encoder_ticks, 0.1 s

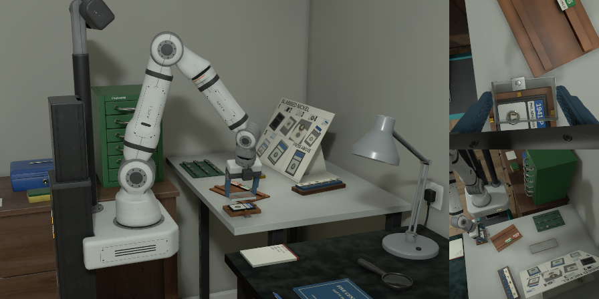R joints 15 9 134 27 44 -123, 407 -20 58, 2 32 -95, 100 -6 0, 85. Torso joints 406. Base. Camera -278 -1703 681, 34 91 -25, 94 -35 0
2217,2155,3573,2357,2543,653,85,406,0,0,2048

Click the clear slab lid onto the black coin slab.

2264,2174,3571,2337,2547,592,79,406,0,0,2048
